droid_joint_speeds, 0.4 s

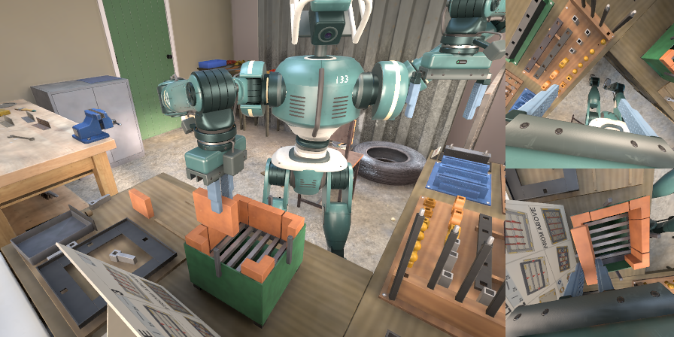R joints 97 30 -81 68 -89 104 -26, 565 -201 276, -1 0 -100, -90 43 1, 21. L joints -13 134 40 114 -43 89 -136, 340 241 395, 0 0 -100, 0 -100 0, 110. Torso joints 422. Base. Camera 972 -78 574, -87 -14 -48, -14 99 -2

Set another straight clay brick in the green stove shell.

[-0.09, -0.17, -0.05, -0.21, -0.08, -0.14, -0.08, 1.00, 0.00, 0.00, 0.00, 0.00, 0.00, 0.00, 0.00, 0.00, 0.000, 0.000, 0.000, 0.000]
